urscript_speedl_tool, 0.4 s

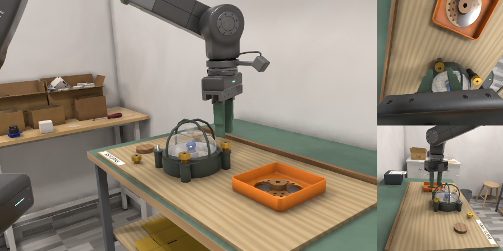R 69 198 740, 0 100 0, -49 0 -87, 31. Camera 298, -1 24 97, 100 5 0

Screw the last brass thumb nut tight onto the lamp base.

speedl(in_tool([-0.136, 0.029, -0.131, 0.00, 0.01, -1.53]), a=5)
rq_move(171)
